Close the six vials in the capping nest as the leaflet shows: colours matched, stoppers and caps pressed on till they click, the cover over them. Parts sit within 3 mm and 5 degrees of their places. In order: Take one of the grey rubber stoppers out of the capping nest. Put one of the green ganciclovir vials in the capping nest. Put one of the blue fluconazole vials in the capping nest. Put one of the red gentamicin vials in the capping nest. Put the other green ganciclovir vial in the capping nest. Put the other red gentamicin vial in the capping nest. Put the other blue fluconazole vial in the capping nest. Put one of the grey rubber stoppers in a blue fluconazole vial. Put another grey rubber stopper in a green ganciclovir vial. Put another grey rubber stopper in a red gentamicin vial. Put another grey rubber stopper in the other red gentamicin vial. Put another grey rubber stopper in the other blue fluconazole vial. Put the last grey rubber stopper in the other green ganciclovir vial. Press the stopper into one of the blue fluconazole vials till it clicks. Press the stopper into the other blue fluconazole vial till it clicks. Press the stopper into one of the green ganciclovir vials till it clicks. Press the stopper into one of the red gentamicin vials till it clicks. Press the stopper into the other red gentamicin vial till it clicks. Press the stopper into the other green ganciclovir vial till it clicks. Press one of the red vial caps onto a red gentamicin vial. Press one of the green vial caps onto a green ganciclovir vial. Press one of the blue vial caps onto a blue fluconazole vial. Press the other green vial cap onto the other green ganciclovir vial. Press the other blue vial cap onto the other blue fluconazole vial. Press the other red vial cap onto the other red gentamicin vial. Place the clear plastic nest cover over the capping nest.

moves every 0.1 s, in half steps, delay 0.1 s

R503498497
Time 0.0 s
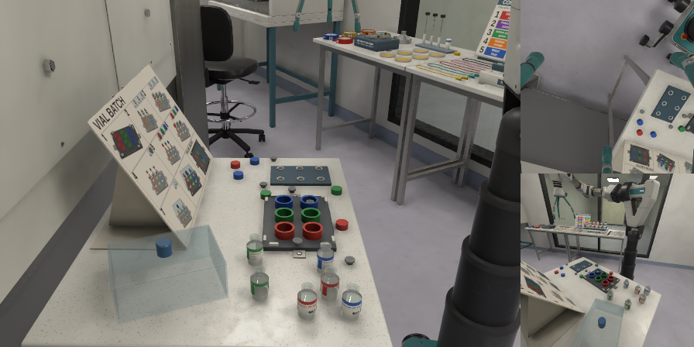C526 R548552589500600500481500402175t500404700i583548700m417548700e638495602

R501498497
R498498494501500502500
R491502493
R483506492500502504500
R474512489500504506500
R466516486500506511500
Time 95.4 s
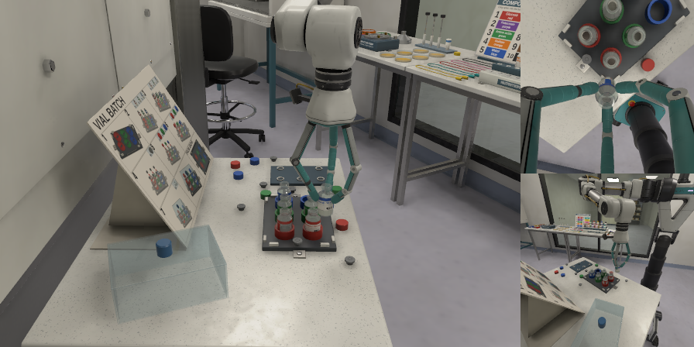C526 R530603439500600499597500523025t500481699i516509699m484509699e556503516

R484512667
R487538653
R490560611
R496568567
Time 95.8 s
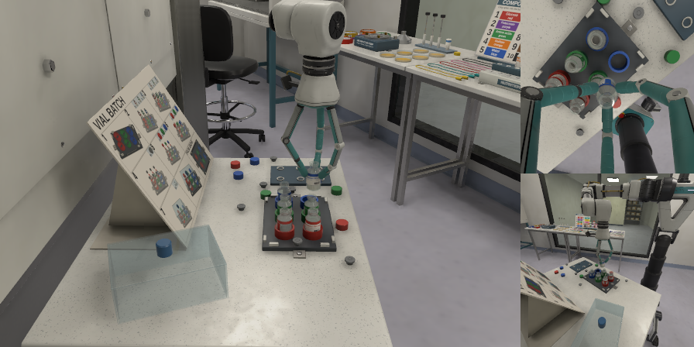C526 R527606465500600499597500523025t500481699i516509699m484509699e578505530

R499552529
R501530508
hold
R504500498501500502500
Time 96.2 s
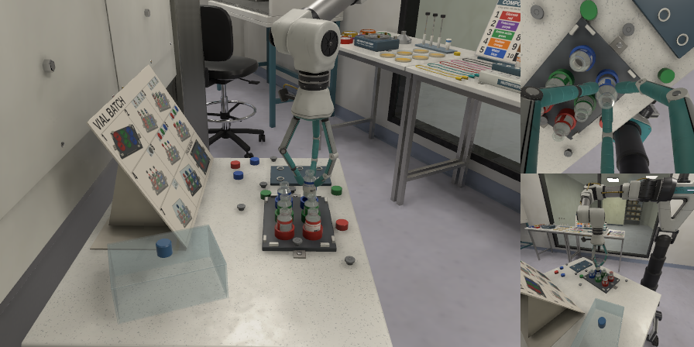C526 R527614471500600500597500523025t500481699i516509699m484509699e582506532

hold
hold
R502506499
R504514498
R504524498m511495497
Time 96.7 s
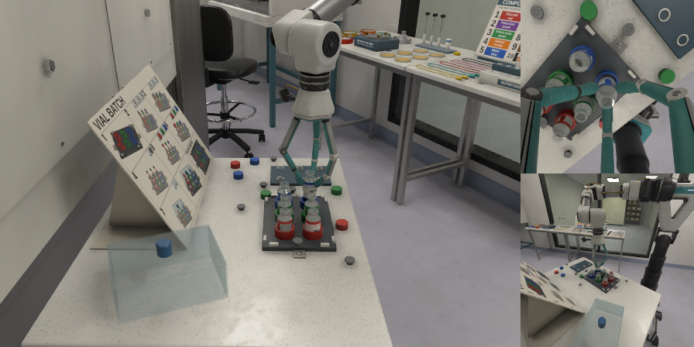C526 R527614471500600500597500523025t500481699i516509699m484509699e581506531

R504528498
R501528497
R501524497
hold
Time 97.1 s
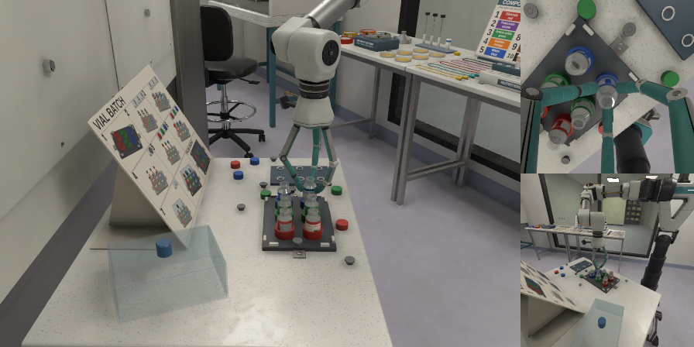C526 R527619471500600500597500523025t500481699i516509699m484510699e579507531

R504506498
hold
R504498498
hold
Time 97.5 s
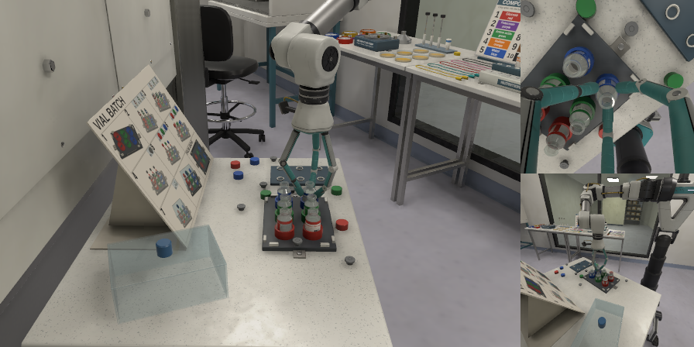C526 R527621471500600500597500523025t500481699i516509699m484510699e579507530

hold
R502500499t500504499i494497499m505497499
Rt500501500i500500501m500500501
Rt500499500i501500500m499500500
R504500498t500498500i501500500m499501500
Rt500497500i502501499m498501499
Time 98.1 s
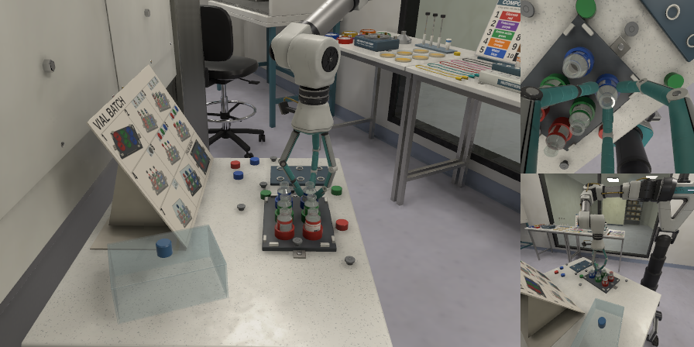C526 R527621471500600500597500523028t500480699i518510700m483511700e579507530

R504494498t500497500
R504466498t500497500i503502500m497502500
R499438503500496500500m497501500
R491428530500480500500i502501500e548500521
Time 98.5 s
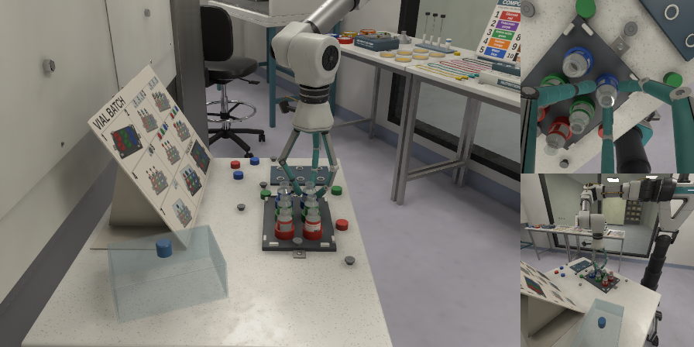C526 R527618471500600500597500523035t500476699i520512699m480512699e581506531

R478440561500460500500t500499500e554504520
R467490590500442500500m499500500e546508515
R461536603500432500500e525506507
R465566593502440499500e502504499
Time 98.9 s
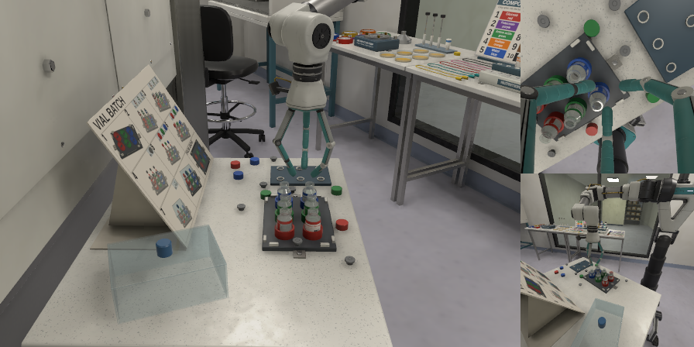C526 R522613482500600500588500547037t500475699i521512699m478512699e587507534

R473568570501452502500e492504497
R486548543
R495526519501484502500
R500508506
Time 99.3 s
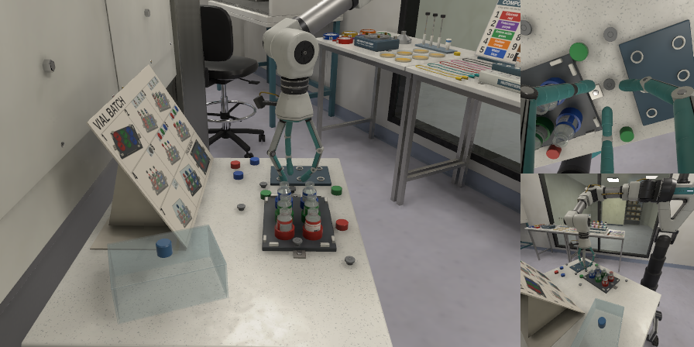C526 R519622492500600500577500564037t500475699i521512699m478512699e586508533

hold
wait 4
R503496497
hold
hold
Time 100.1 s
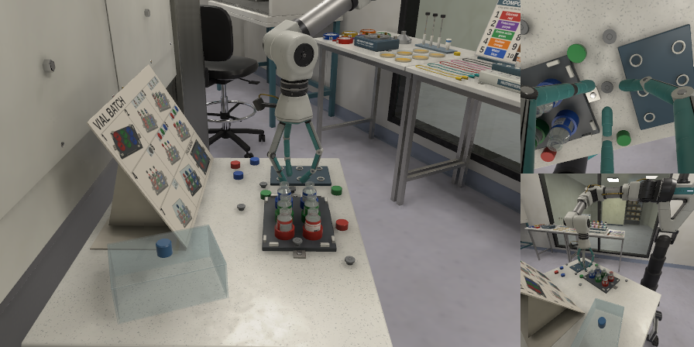C526 R519623492500600500576500565037t500475699i521512699m478512699e586508533

R503502497t500504500i497498500m504498500
R503510497
R503518497t500504500i497498500
R503524497t500503499i495497499m504497499
R504528498t500501500i499500500m500500501
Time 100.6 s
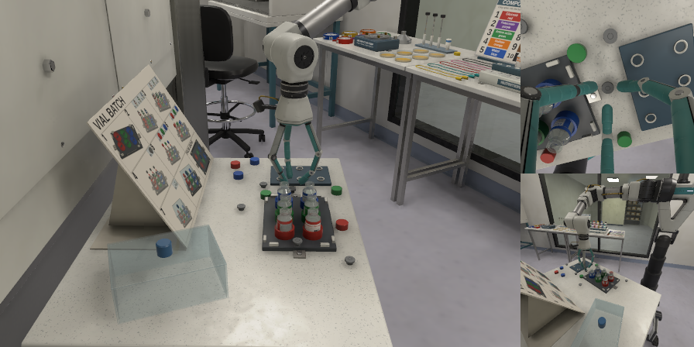C526 R519624491500600500576500565030t500479699i518510699m482510699e585508533

R504528498t500502499i497498499m504498499
R504522498t500499501i502501501m499501501
hold
hold
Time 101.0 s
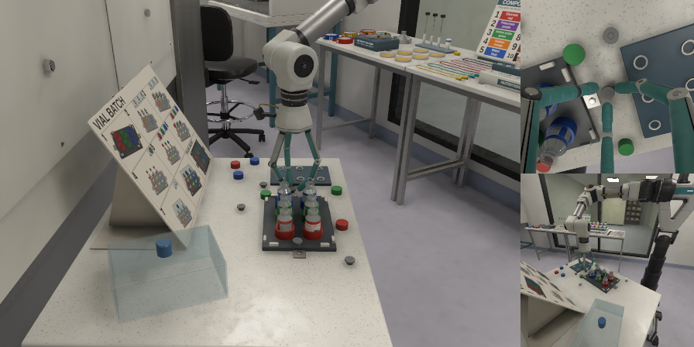C526 R519629491500600500576500565026t500480699i517509699m484509699e582508532

hold
hold
Rt500505500i496498500m505497500
hold
Rt500505500i496498500m505497500
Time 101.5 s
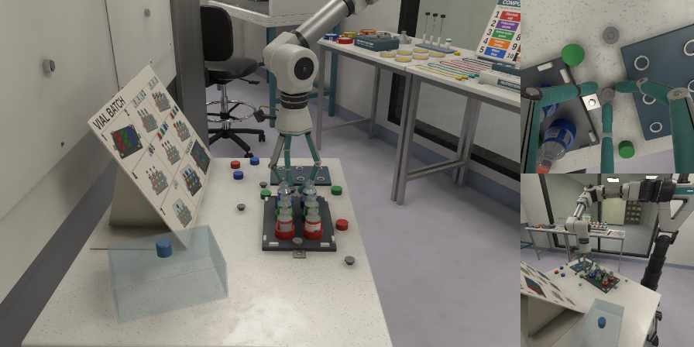C526 R519630491500600500576500565023t500482699i516509700m485509700e582508532

Rt500505500i496498500m505497500
Rt500505500i496498500m505497500
Rt500501500i499499500m502499500
Rt500504498i494496497m506496497
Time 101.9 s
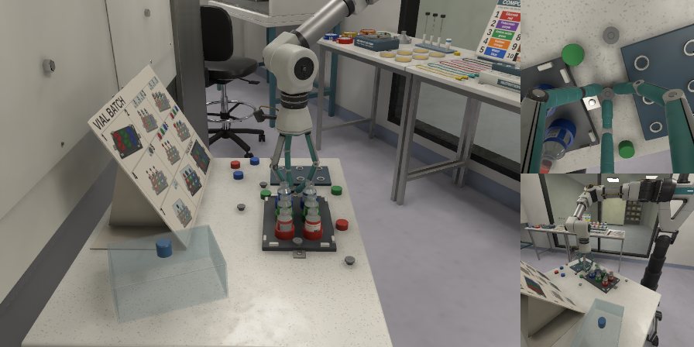C526 R519630491500600500576500565016t500486700i513508700m489507700e582508532

hold
R500476496i494497498
R501438491m505497498
R491404465
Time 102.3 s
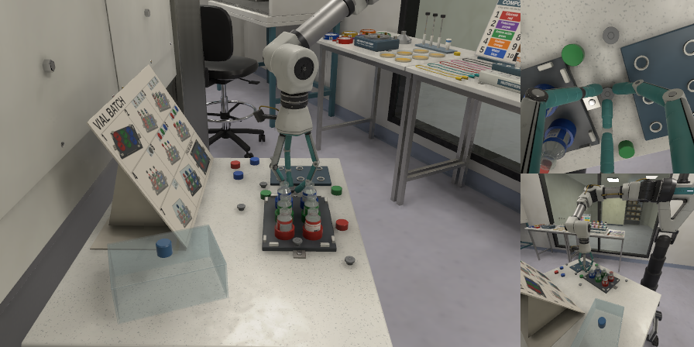C526 R519628491500600500576500565015t500486699i513507699m489506700e583508532

R481384425
R473398396
R469430385
R477464405
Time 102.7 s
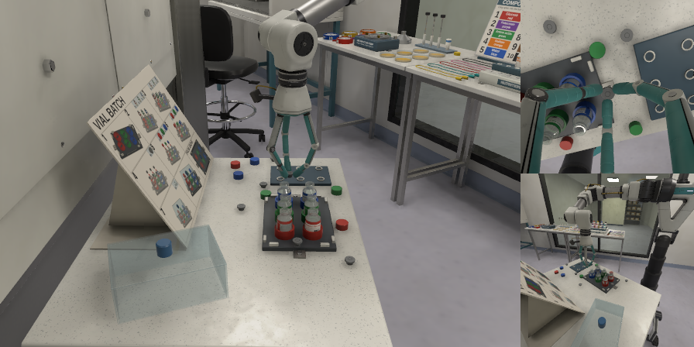C526 R516614483499600500576501565015t500486699i513507699m489506700e583507532

R488484440
hold
hold
hold
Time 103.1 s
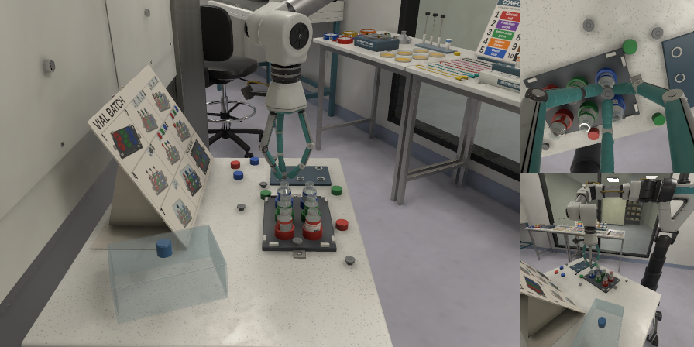C526 R513610471500600500576500565015t500486699i513507699m489506700e574506528

hold
R501506497
R503512497
R503516497
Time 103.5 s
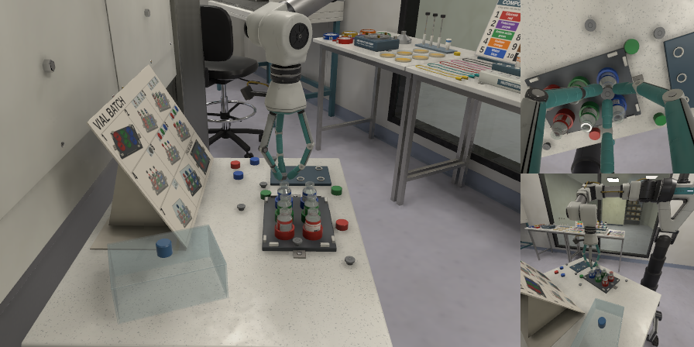C526 R513610471500600500576500565015t500486699i513507699m489506700e574506528

R504514498
R504512498
R504510498
hold
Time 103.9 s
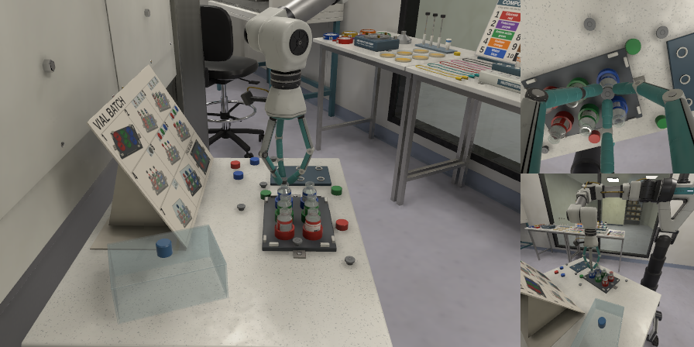C526 R513613471500600500576500565015t500486699i513507699m489506700e573507527

R502502499
hold
hold
hold
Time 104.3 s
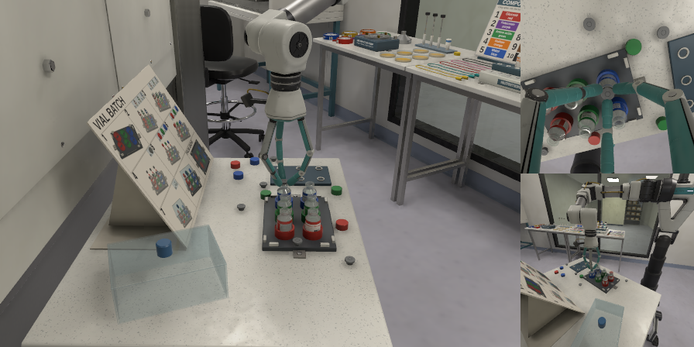C526 R513614471500600500576500565015t500486699i513507699m489506700e573507527

R504500498t500503499i496498498m504498498
Rt500501500i499499500m501499500
Rt500499500i501500500m499500500
Rt500498500i501501500m499500500
Rt500498500i502501500m498501500
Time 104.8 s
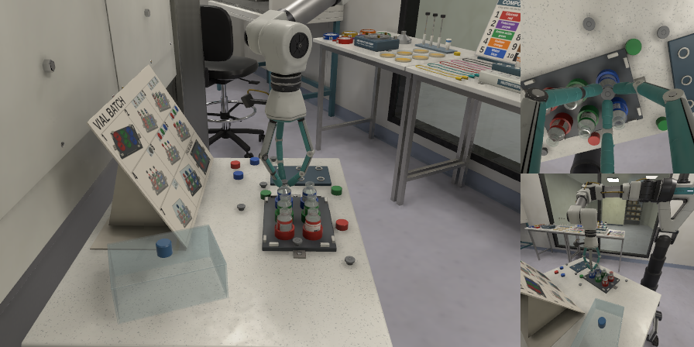C526 R513614471500600500576500565017t500486699i514508700m488507700e573507527

Rt500498500i502501500m498501500
Rt500496500i504502500m495503500
R501494497i502502500
R499474498
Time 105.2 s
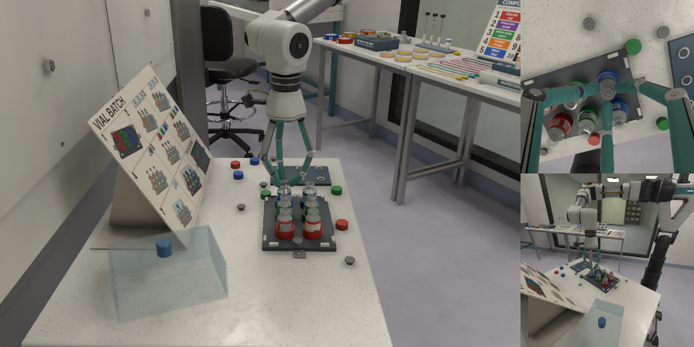C526 R513614471500600500576500565025t500481699i517510700m485509700e573507527

R488456498t500499500
R454468500e478492490
R418500502e446492469
R392538502
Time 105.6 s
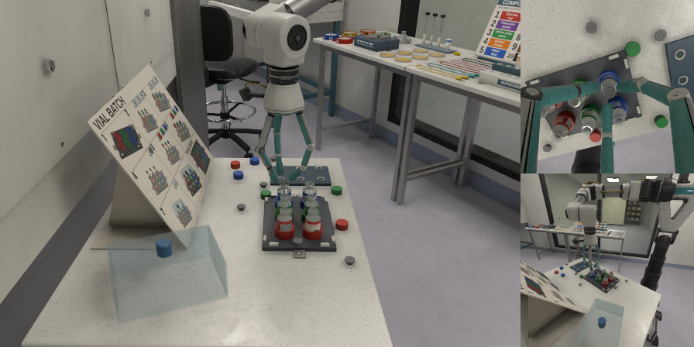C526 R510610471500600500576500565028t500480699i517510700m483510700e570506526

R386560503
R406566503
R434558502
R461540501
